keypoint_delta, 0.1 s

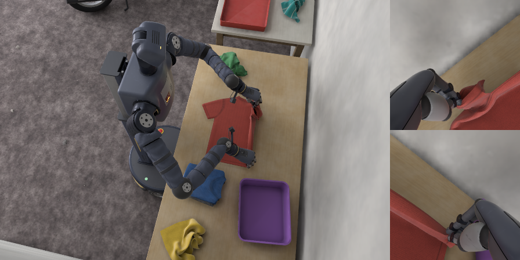R 250 1544 594, 20 98 -5, 95 -20 -22, 0, tips 14 42 125, 23 50 126, 5 52 126, -12 47 122, -28 49 110. L 296 1488 899, 20 98 -4, -95 20 22, 0, tips 14 -58 116, 22 -45 123, 4 -52 124, -12 -47 122, -28 -49 110. Base. Camera 2382, -2 89 45, 100 2 0

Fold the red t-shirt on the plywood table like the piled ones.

R483506503519497497518494497t506536480i495479490m499489494r500501500l500500500 L473512507518497497517494497t505487492i498512494m501507496r500500500l500500500 B500500500
